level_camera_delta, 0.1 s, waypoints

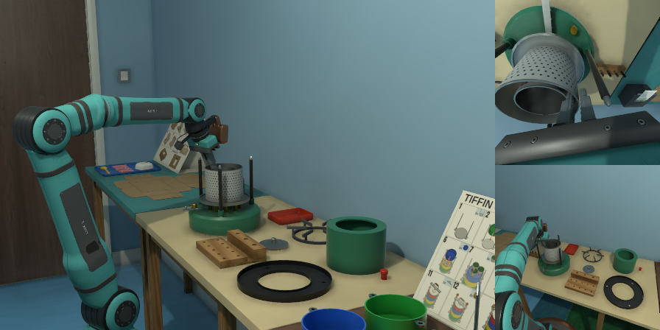R -131 413 2024, 28 92 27, -70 1 72, 11. Camera 614, 0 20 98, 100 2 0

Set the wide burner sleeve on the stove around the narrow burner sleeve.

R500501500500500500505
